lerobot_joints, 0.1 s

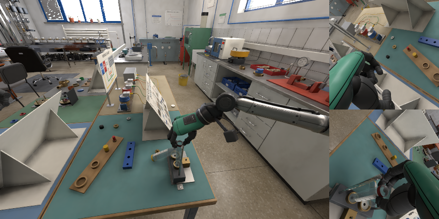R joints 85 65 -83 117 103 -53 -42, 432 -119 179, 18 4 -98, 8 100 5, 15, tips 15 32 124, 23 64 125, 6 60 124, -10 43 56, -22 42 51. L joints 40 68 4 102 88 -98 -12, 439 399 348, 1 -1 -100, -86 50 -1, 20, tips 16 -22 107, 17 -71 108, 6 -43 74, -10 -40 66, -21 -39 59. Torso joints 304. Base. Head -8 29. Camera 120 -13 540, 83 -12 -54, -14 -99 1
{"right_j1.pos": 85.4, "right_j2.pos": 64.7, "right_j3.pos": -83.4, "right_j4.pos": 117.3, "right_j5.pos": 103.4, "right_j6.pos": -52.9, "right_j7.pos": -42.1, "right_grip.pos": 16, "right_thumb_x.pos": 15.2, "right_thumb_y.pos": 32.1, "right_thumb_z.pos": 123.6, "right_index_x.pos": 23.5, "right_index_y.pos": 64.0, "right_index_z.pos": 125.3, "right_middle_x.pos": 6.2, "right_middle_y.pos": 60.0, "right_middle_z.pos": 124.3, "right_ring_x.pos": -10.3, "right_ring_y.pos": 43.1, "right_ring_z.pos": 56.0, "right_little_x.pos": -22.0, "right_little_y.pos": 41.8, "right_little_z.pos": 50.7, "left_j1.pos": 40.4, "left_j2.pos": 68.1, "left_j3.pos": 4.5, "left_j4.pos": 102.2, "left_j5.pos": 87.6, "left_j6.pos": -98.0, "left_j7.pos": -11.8, "left_grip.pos": 21, "left_thumb_x.pos": 16.3, "left_thumb_y.pos": -22.5, "left_thumb_z.pos": 106.8, "left_index_x.pos": 16.7, "left_index_y.pos": -71.1, "left_index_z.pos": 107.9, "left_middle_x.pos": 6.3, "left_middle_y.pos": -43.4, "left_middle_z.pos": 74.3, "left_ring_x.pos": -9.8, "left_ring_y.pos": -40.1, "left_ring_z.pos": 66.3, "left_little_x.pos": -21.1, "left_little_y.pos": -39.2, "left_little_z.pos": 59.3, "t1.pos": 303.6, "forward.pos": 0.0, "left.pos": 0.0, "turn_left.pos": 0.0, "pan.pos": -8.1, "tilt.pos": 29.1}

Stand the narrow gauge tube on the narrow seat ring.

{"right_j1.pos": 85.4, "right_j2.pos": 64.3, "right_j3.pos": -83.4, "right_j4.pos": 117.0, "right_j5.pos": 103.3, "right_j6.pos": -52.7, "right_j7.pos": -42.0, "right_grip.pos": 0, "right_thumb_x.pos": 19.2, "right_thumb_y.pos": 48.4, "right_thumb_z.pos": 118.5, "right_index_x.pos": 21.3, "right_index_y.pos": 49.9, "right_index_z.pos": 120.4, "right_middle_x.pos": 6.1, "right_middle_y.pos": 56.7, "right_middle_z.pos": 123.0, "right_ring_x.pos": -10.7, "right_ring_y.pos": 42.6, "right_ring_z.pos": 55.7, "right_little_x.pos": -21.4, "right_little_y.pos": 41.3, "right_little_z.pos": 51.6, "left_j1.pos": 40.4, "left_j2.pos": 68.1, "left_j3.pos": 4.5, "left_j4.pos": 102.1, "left_j5.pos": 87.6, "left_j6.pos": -98.0, "left_j7.pos": -11.8, "left_grip.pos": 21, "left_thumb_x.pos": 16.3, "left_thumb_y.pos": -22.5, "left_thumb_z.pos": 106.7, "left_index_x.pos": 16.7, "left_index_y.pos": -71.1, "left_index_z.pos": 107.9, "left_middle_x.pos": 6.3, "left_middle_y.pos": -43.3, "left_middle_z.pos": 73.8, "left_ring_x.pos": -9.9, "left_ring_y.pos": -40.1, "left_ring_z.pos": 65.6, "left_little_x.pos": -21.6, "left_little_y.pos": -39.3, "left_little_z.pos": 58.8, "t1.pos": 303.5, "forward.pos": 0.0, "left.pos": 0.0, "turn_left.pos": 0.0, "pan.pos": -8.1, "tilt.pos": 29.1}
